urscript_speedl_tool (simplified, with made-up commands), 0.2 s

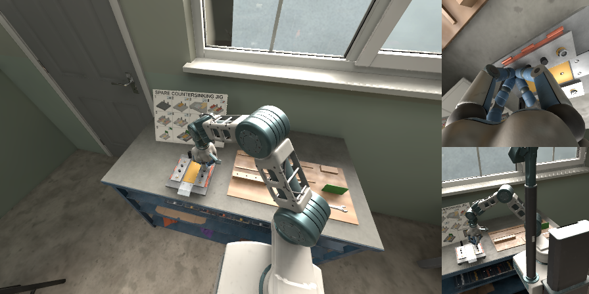R -75 665 489, 1 99 12, -100 0 3, 7, tips 0 -13 158, 13 0 158, 0 13 158, -13 0 158. Base. Camera 728, 0 74 67, 100 0 0

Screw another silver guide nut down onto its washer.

speedl(in_tool([0.000, 0.000, 0.000, -0.01, 0.00, 2.05]), a=5)
rq_move(255)
set_thumb([0.000, 0.000, 0.000])
set_index([0.000, 0.000, 0.000])
set_middle([0.000, -0.006, 0.000])
set_ring([0.000, 0.000, 0.000])
set_base([0.000, 0.000, 0.00])
